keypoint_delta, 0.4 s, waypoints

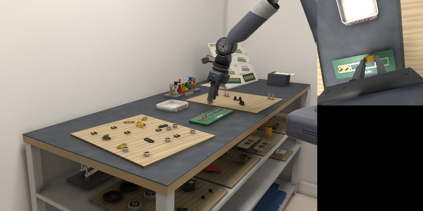R 227 303 1311, -20 97 13, 51 -1 86, 31. Base. Camera 381, 0 25 97, 100 -1 0

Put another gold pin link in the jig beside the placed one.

R493522427507496536479497481 B500500500
